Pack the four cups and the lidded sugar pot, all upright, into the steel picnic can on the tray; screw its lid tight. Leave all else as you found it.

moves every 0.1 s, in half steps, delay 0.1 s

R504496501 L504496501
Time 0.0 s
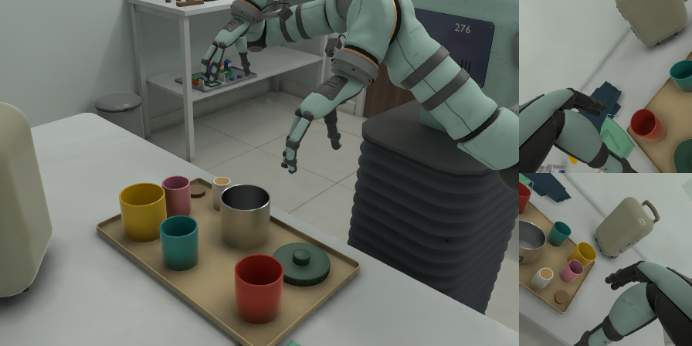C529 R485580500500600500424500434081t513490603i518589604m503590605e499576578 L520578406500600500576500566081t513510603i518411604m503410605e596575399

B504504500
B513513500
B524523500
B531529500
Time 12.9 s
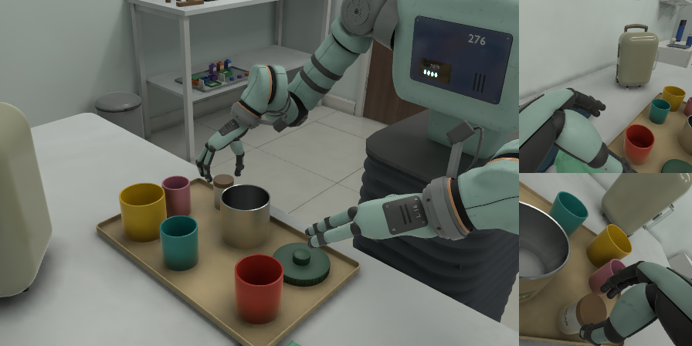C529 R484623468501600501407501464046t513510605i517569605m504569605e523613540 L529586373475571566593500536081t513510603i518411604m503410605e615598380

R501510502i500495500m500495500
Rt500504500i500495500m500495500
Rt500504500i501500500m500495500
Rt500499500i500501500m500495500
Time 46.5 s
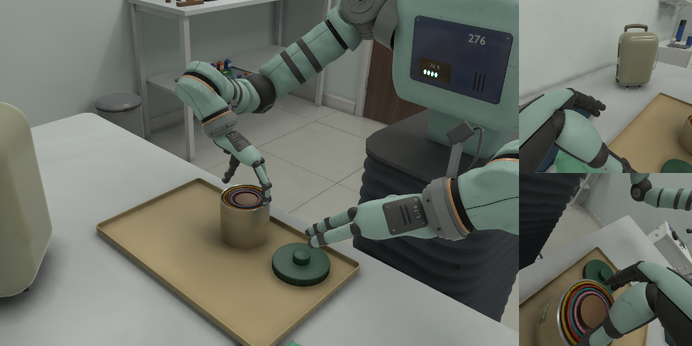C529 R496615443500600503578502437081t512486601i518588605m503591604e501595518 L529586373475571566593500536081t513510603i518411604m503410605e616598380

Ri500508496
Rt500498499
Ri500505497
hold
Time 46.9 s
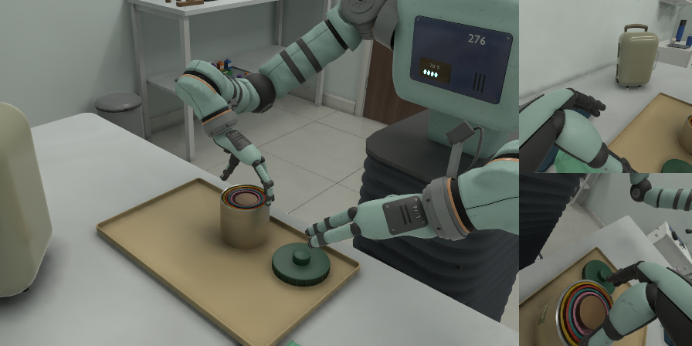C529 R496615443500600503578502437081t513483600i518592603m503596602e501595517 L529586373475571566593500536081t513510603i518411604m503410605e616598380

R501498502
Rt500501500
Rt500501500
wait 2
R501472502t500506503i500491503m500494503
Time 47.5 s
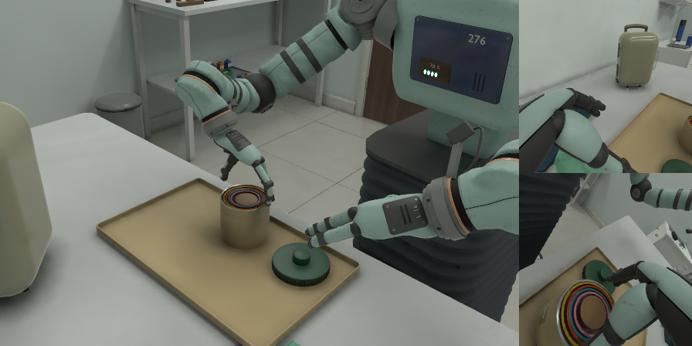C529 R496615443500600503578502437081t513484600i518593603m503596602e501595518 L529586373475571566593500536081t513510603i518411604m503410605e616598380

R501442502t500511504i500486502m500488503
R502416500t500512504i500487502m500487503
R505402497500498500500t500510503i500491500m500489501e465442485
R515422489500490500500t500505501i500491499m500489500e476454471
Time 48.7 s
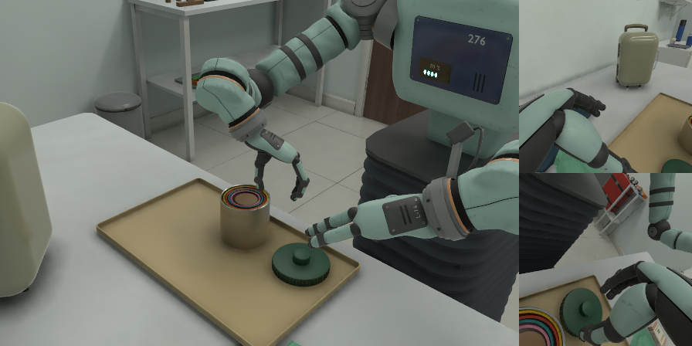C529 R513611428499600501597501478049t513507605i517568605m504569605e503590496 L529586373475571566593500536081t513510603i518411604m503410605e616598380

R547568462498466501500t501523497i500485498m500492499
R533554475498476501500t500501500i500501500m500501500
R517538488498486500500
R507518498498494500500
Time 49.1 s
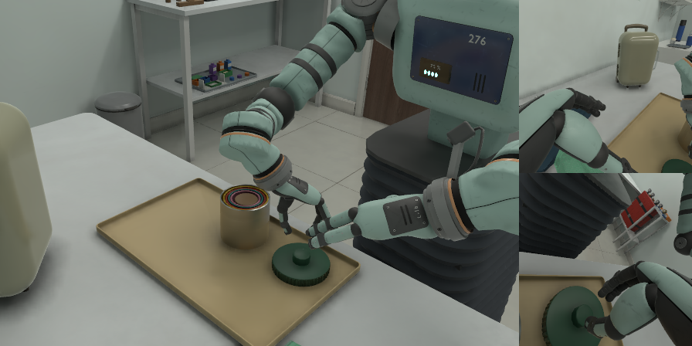C529 R521625420499600500600501500034t513518604i517562605m504566605e511594487 L529586373475570566593500536081t513510603i518411604m503410605e616598380

Rm500502500
R501498502500500502500
hold
R500500502t500503500i500497500m500497500
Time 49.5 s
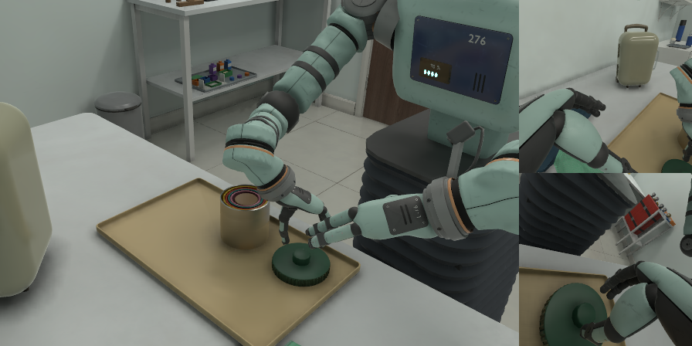C529 R521627420499600500600501502047t513510605i517569605m503569605e512595487 L529586373475571566593500536081t513510603i518411604m503410605e616598380

R500514502t500505500i500495500m500495500
R500530502m500495500
R500532502t500505500i500495500m500495500
R501526502t500504500i500495500m500495500
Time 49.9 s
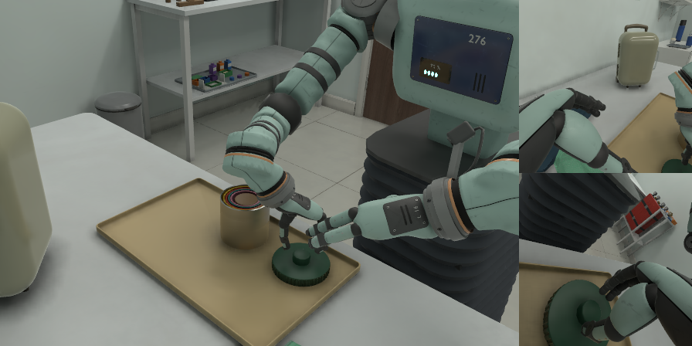C529 R521631420499600500600501501038t513514605i517564605m504565605e514597487 L529586373475570566593500536081t513510603i518411604m503410605e616598380

R501512502t500505500i500495500m500495500
R501502502t500505500i500495500m500495500
Rt500505500i500495500m500495500
Rt500503500i500497500m500495500
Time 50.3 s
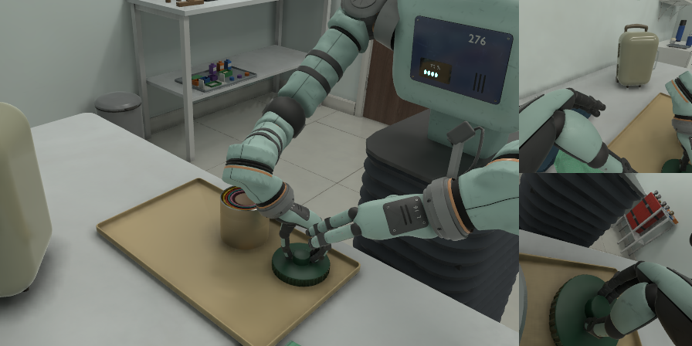C529 R521634420499600500600501501027t513519605i517558605m504559605e515598487 L529586373475570566593500536081t513510603i518411604m503410605e616598380

Rt500503499i500499500m500499500
Rt501518495i500490497m500496498
Rt503532488i500481493m500491496
Rt505539481i499475489m500487494
hold
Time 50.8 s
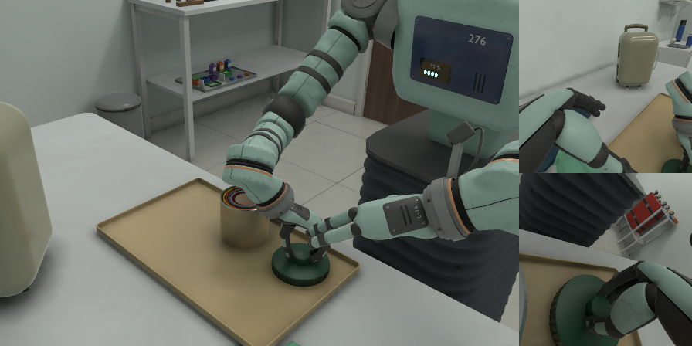C529 R521634420499600500600501501023t513521604i519557605m503558605e515598487 L529586373475570566593500536081t513510603i518411604m503410605e616598380

Rt504535484i496477491m501487495
Rt503527490i492486495m501487496
Rt505526490 Lt500503499i500496498m500498499
Lt500510495i500489494m500493496
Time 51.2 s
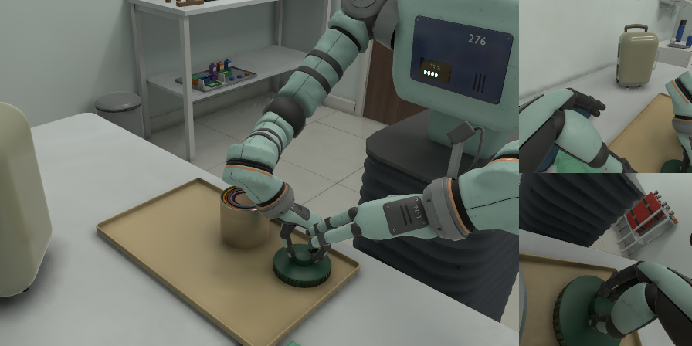C529 R521634420499600500600501501022t511522604i517555605m502559605e515598487 L529586373475570566593500536081t513510603i518411604m503410605e616598380

Rm502487495 Lt498515491i500484490m500487492
Lt500517488i500482488m500486491
Lt500512490i500486490m500486490
Lt500507493i500491492m500490492
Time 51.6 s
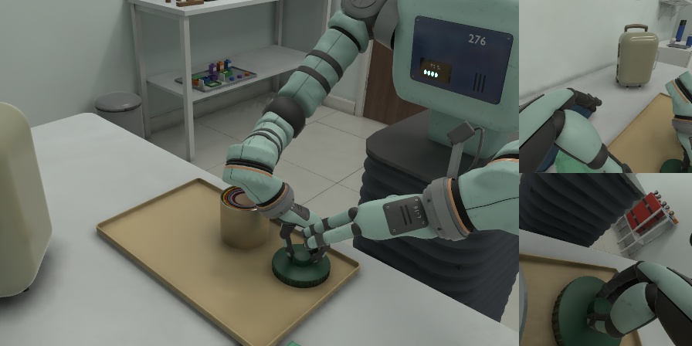C529 R521634420499600500600501501022t514522604i518555605m502558605e515598487 L529586373475570566593500536081t512526594i518397597m503397597e616598380

Li500494494
Lt500501499i500495495
Lt501501499i500496495
Li500496496
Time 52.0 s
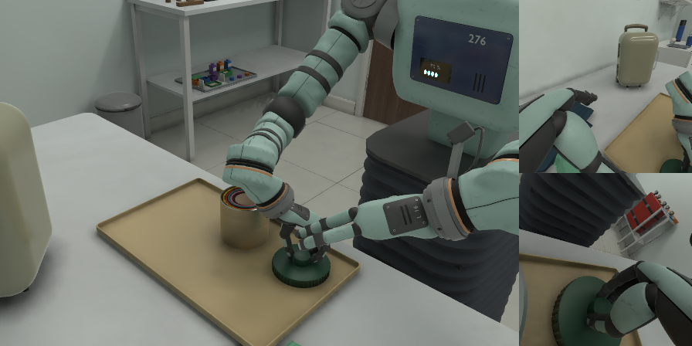C529 R521634420499600500600501501022t514522604i518555605m502558605e515598487 L529586373475570566593500536081t513531589i517391593m503389591e616598380

Li501497495
Rt501527489 Li501497496
Li501498496
R500490502 L499500506t500498502i500503501m500502502
R500470502500496500500 L491512520504500501500
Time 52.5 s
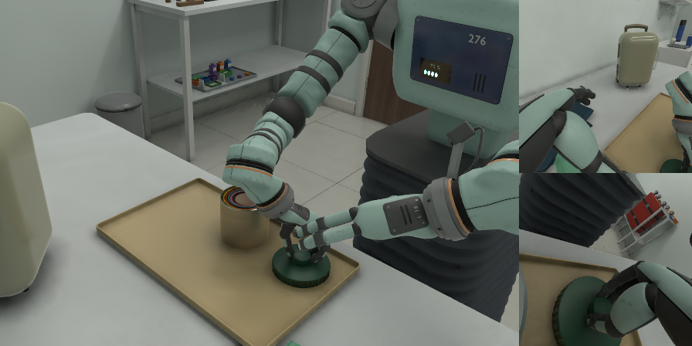C529 R521634420499600500600501501022t513522604i518555605m502558605e515597487 L529586373475570566593500536081t513531589i518388589m503389591e616598380

R499446504500492500500 L481526536510502502500t500498502m500502502
R496420509500488500500 L472542553515504506500
R488404514500484500500t503530487i499482493m502486494 L465552565519504507500
R473406526500480498500t503534485i499479492m502485494 L461558573519502507500e475540566
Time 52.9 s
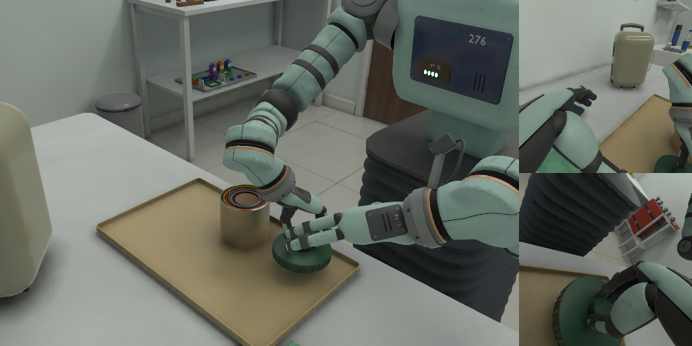C529 R520621421498600499600502509022t513522604i518555605m502558605e507588486 L524594382474564573594499534081t513529591i518392591m503392593e613605389

R457414541500478498500t504537482i499477490m502484493e437420521 L459560574519504507500e477536566
R441436555500480500500e437420538 L459560574519504507500e491524543
R430460565500482500500e444428550 L459558572519504507500e503514521
R427476568500484498500e453434554 L462558571519502507500e501508513
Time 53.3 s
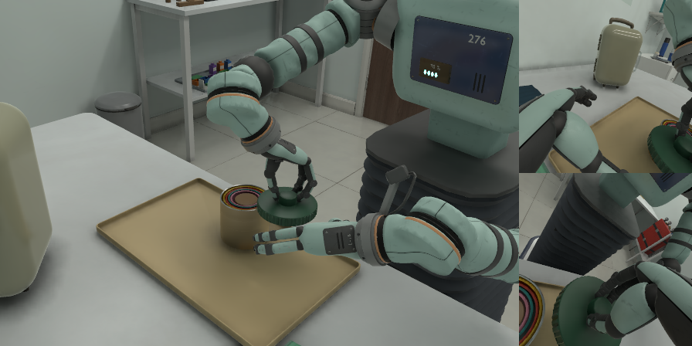C529 R510606430498600499597502524021t513522604i521553605m503558605e494572494 L514607398474551582595499531081t513529591i518392592m503392593e611611399

R432484567500486498500e465446549 L462560571519502507500e495504511
R448494551502488500500e480462532 L462558569519504507500e487500511
R467500531502488500500e490474514 L465554564519504507500e481496510
R486500513t505534484i495482492m501484493 L473540549516502504500e480494507
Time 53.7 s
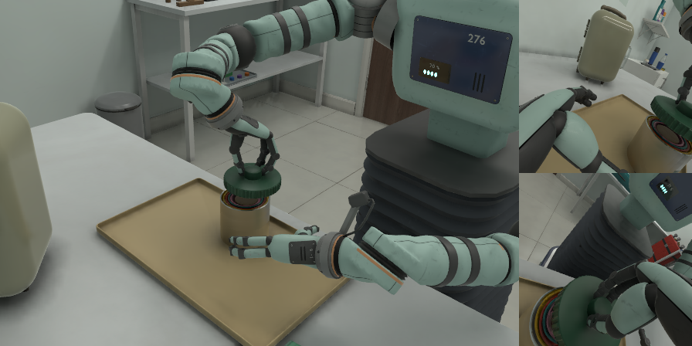C529 R496604442499600499594501533021t512522604i521552604m504558605e488563503 L505620414474537589596499528081t513529591i518392592m503392593e609611402

R499496504t505527490i495486495m501487495 L484526531510500502500e484494506
R504496501 L494512515
Ri499486495
Ri499485494
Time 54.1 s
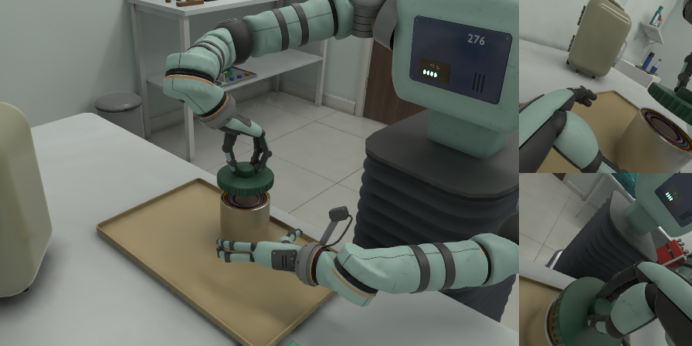C529 R495604443499600499594501535022t513522604i518554605m504558605e488563503 L502626420474530592596499527081t513529591i518392592m503392593e607611403

hold
R502500500 L501498504
R501512502 L497502520e494496499
R500526506 L491510537e491496502
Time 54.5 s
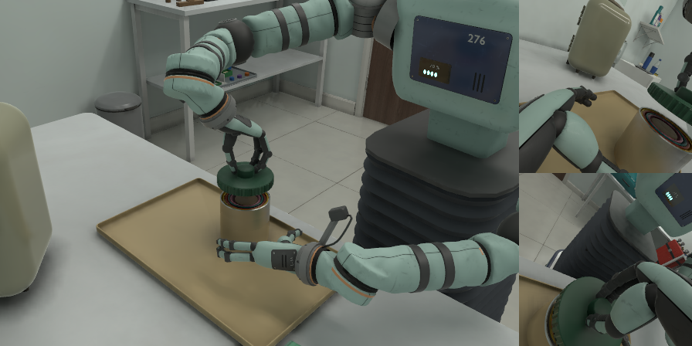C529 R495605443499600499594501535022t513521604i518554605m504558605e488564503 L502626420474530592596499527081t513529591i518392592m503392593e607611403

R501532504 L486516548
R501532502 L484520556
R503524503 L485520558
R504518501 L485518558
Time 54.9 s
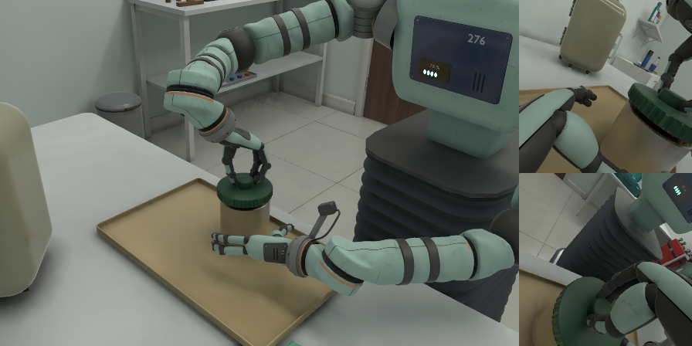C529 R495612444500600500594501535022t513521604i518554605m504558605e489569504 L498630431474530592596499527081t513529591i518392592m503392593e604612408

R504512501 L490514549
R502508500 L493510535
R502502500 L498504518
Rt504530488i499484494
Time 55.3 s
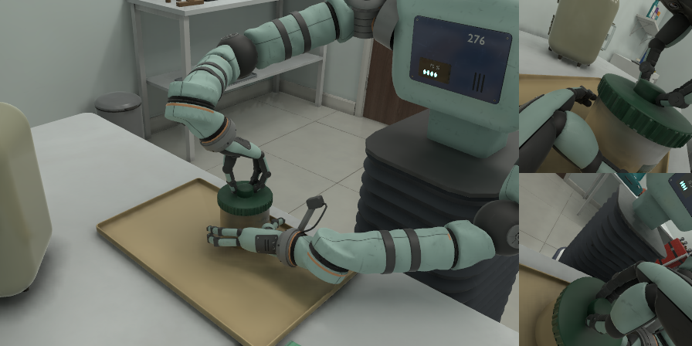C529 R495615444500600499594501535022t513521604i518554605m504558605e490570504 L495634441474530592596499527081t513529591i518392592m503392593e602612413

Rt504528489i499486495
Rt505531487i499483494m501486495
Rt505536483i499480491m501484493 L502496500
Rt506538482i499478491e497486497
Rm500484493e493470496
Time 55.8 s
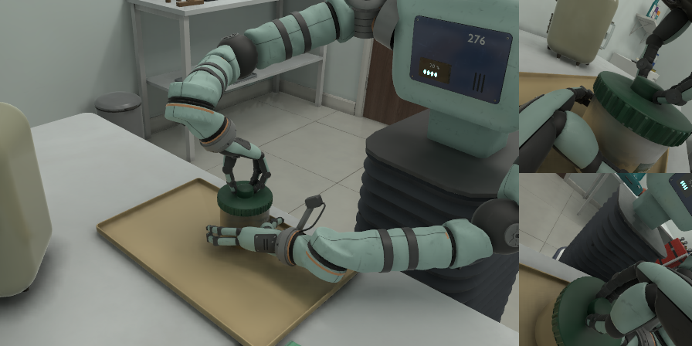C529 R495615444500600499594501535022t513522604i518554605m504558605e489569504 L495634441474531592596499527081t513529591i518392592m503392593e602612413

Rt505534484i499481492m500485493e491464496
R502500500500508500500t505537481i499479491m500484493 Lt500497503i500504504m500505504
R504500501500522500500
R504498501500542500500 Lt500497503i500505504m500505504
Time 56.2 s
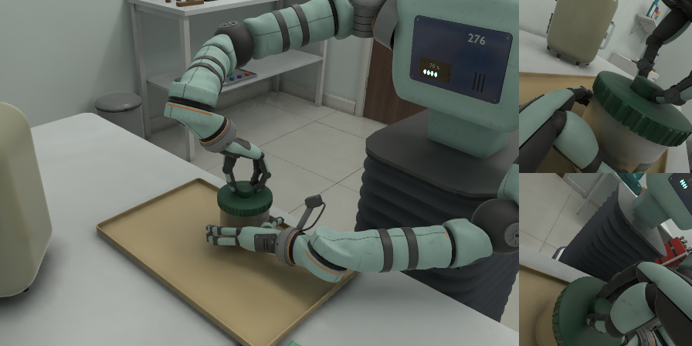C529 R495615444499600500595501531021t514522604i515555605m503558605e488565505 L495634441474531592596499527081t513528592i518394593m503394595e602612413

R504498501500560500500t504536482 Lt500497502i500507505m500505504
R506498501498570500500 Li500507505m500505504
R506498501498574500500 Lt500497502i500507504m500506504
R506498500500574500500 Lt500497502i500508504m500506503
